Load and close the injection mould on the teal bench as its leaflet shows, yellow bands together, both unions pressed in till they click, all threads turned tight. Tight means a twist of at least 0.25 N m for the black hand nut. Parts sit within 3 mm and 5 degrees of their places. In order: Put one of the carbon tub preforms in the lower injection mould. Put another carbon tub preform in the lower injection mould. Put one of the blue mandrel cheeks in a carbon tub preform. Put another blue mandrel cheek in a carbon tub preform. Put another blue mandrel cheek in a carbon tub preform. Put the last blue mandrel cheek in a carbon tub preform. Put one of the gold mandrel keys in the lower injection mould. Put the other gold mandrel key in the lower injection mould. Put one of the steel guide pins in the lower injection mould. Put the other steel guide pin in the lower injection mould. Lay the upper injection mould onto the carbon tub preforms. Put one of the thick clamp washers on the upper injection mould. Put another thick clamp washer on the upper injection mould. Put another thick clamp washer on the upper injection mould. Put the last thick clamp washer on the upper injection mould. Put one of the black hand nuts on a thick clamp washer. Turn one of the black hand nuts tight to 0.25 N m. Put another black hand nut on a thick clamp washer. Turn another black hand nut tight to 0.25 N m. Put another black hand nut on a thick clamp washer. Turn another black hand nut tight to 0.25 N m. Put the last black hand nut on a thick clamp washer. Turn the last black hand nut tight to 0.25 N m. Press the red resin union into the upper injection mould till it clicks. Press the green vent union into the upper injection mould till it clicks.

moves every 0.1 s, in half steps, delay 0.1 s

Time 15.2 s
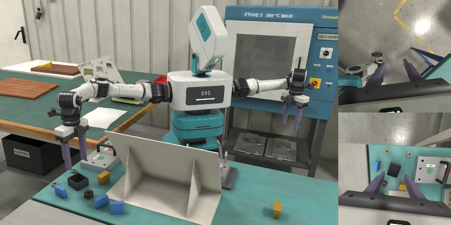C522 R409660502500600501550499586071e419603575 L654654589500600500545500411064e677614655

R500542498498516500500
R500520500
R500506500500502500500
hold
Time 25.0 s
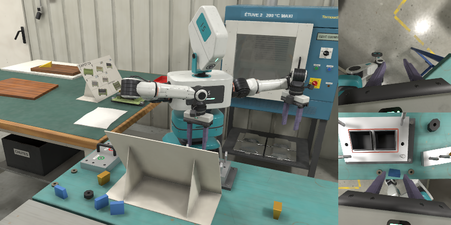C522 R534669559500600500414500552064e460592547 L654654589500600500545500411064e677614655

R502520498
R502526500
R500524502
R500516500
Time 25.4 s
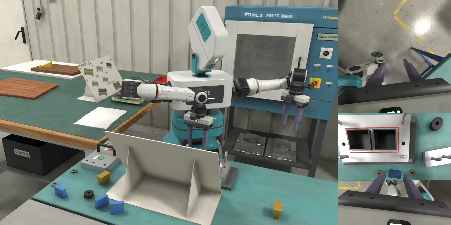C522 R534672559500600500414500552064e461594546 L654654589500600500545500411064e677614655

hold
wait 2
R500500500500500500473
hold
hold
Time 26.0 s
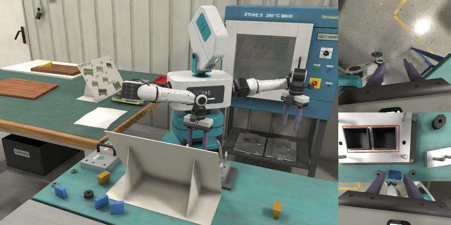C522 R534675559500600500414500552064e461595546 L654654589500600500545500411064e677614655

hold
hold
hold
R500492500500504500500
R500478500500508500500e498480508
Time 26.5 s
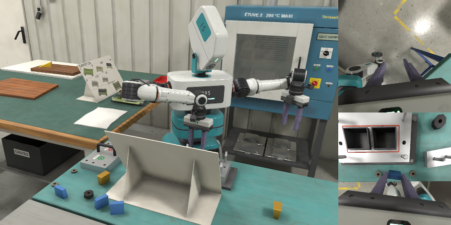C522 R534675559500600500414500552047e461595546 L654654589500600500545500411064e677614655

R500460496500520500500
R498444492498538502500
R499440480496554502500
R500442468494566500500
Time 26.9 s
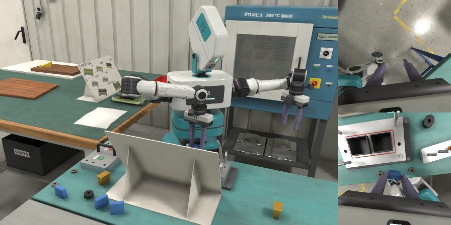C522 R534667558500600499424500565047e460590548 L654654589500600500545500411064e677614655

R498450458494572500500
R499464448494574500500e501470514
R499478440494574500500e506476510
R499488434492574498500e508484506
